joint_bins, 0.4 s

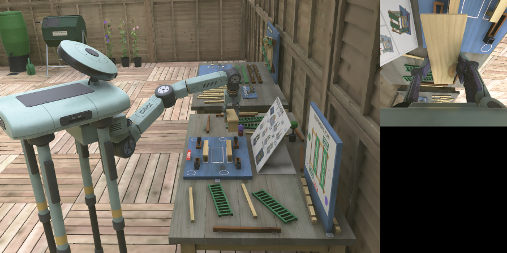R joints -22 112 93 54 88 100 94, 900 -20 190, 16 24 -96, -82 57 0, 57. Torso joints 616. Base. Camera -451 -1465 962, 55 74 -39, 79 -61 -4

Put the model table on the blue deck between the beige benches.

128 128 128 127 128 128 129 101 128 82 68 138
